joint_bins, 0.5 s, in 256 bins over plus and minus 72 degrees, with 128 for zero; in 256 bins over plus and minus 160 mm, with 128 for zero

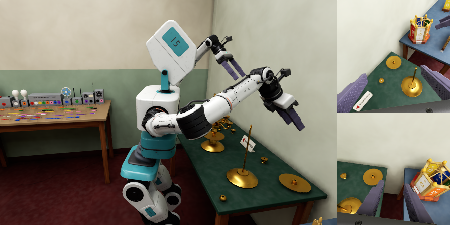R joints 129 54 -101 93 95 -69 -155, 605 -265 454, 68 19 -71, 27 -96 0, 48. L joints 144 44 -91 96 112 -80 -149, 473 124 571, 61 -35 -71, -49 -87 0, 128. Torso joints 303. Base. Camera 176 -1002 741, -8 94 -34, 100 9 2

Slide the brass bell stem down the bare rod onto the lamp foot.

128 128 128 128 128 128 128 95 128 128 128 128 128 128 128 255 128 128 128 148
